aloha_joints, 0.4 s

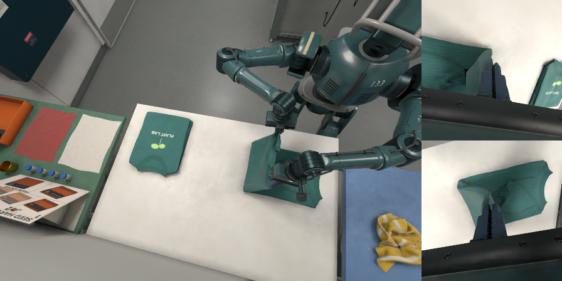R joints 101 58 -85 125 -72 90 -124, 352 -182 1071, -3 17 -99, -21 96 17, 3. L joints 100 -7 -90 53 91 -74 -105, 577 -127 1076, 29 -23 -93, 20 -93 30, 2. Torso joints 417. Base. Camera 770 -251 1886, -29 -20 -93, -43 90 -6
[1.737, -0.124, -1.573, 0.919, 1.580, -1.298, -1.835, 0.02, 1.765, 1.019, -1.489, 2.174, -1.255, 1.569, -2.171, 0.03, 0.417, 0.000, 0.000, 0.000]

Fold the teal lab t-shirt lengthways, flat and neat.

[1.729, 0.062, -1.591, 1.131, 1.623, -1.312, -1.826, 0.01, 1.817, 0.726, -1.569, 2.190, -1.334, 1.608, -1.886, 0.00, 0.417, 0.000, 0.000, 0.000]
